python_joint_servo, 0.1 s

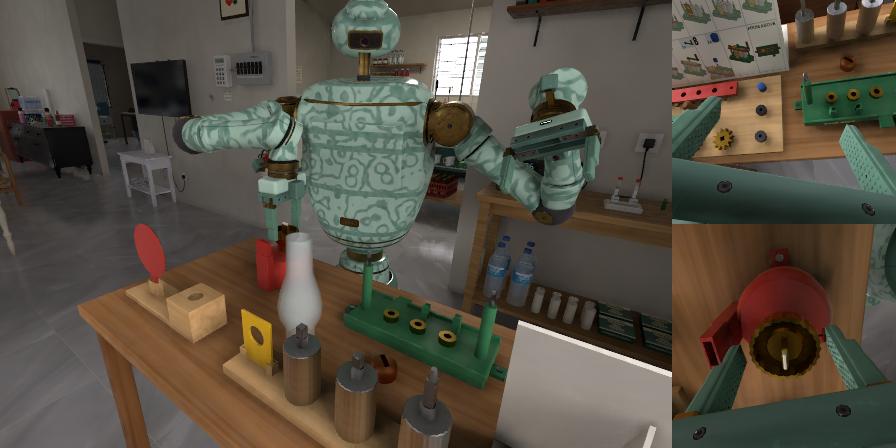R joints 92 23 -84 112 -135 117 143, 421 -51 923, 0 1 -100, -100 7 0, 74. L joints 7 51 54 142 120 -129 -145, 384 426 1084, 76 -5 -64, -36 -86 -36, 110. Torso joints 269. Base. Camera 1016 337 1196, -86 -38 -35, -41 91 2
right.servo_j([1.606, 0.405, -1.466, 1.951, -2.362, 2.036, 2.495])
right.gripper.move(0.074)
left.servo_j([0.122, 0.888, 0.936, 2.487, 2.102, -2.251, -2.534])
left.gripper.move(0.110)
torso.move(0.269)
base.move(0.000, 0.000, 0.000)

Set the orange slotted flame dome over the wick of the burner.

right.servo_j([1.645, 0.409, -1.443, 1.955, -2.328, 2.063, 2.473])
left.servo_j([0.122, 0.888, 0.938, 2.488, 2.103, -2.251, -2.534])
